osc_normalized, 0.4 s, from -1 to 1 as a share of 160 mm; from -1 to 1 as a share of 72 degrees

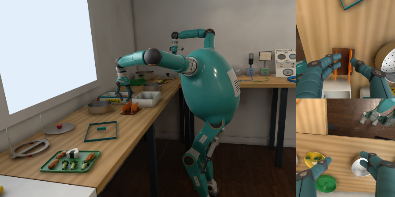R 398 -389 243, 8 3 -100, -34 94 0, 70, tips 0 -44 146, 12 43 147, -12 43 147. L 397 443 110, -1 0 -100, 99 13 -1, 21, tips 0 20 145, 12 -19 147, -12 -19 147. Base. Camera -498 1689 507, 48 -84 -26, -87 -48 -7

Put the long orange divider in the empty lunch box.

[0.000, 0.000, 0.000, 0.000, 0.000, 0.000, -0.11, 0.000, 0.000, 0.000, 0.000, 0.000, 0.000, 0.000, 0.000, 0.000, 0.000, 0.000, 0.000, 0.000, 0.000, 0.000, 0.66, 0.000, 0.000, 0.000, 0.000, 0.000, 0.000, 0.000, 0.000, 0.000, 0.096, -0.135, -0.002]
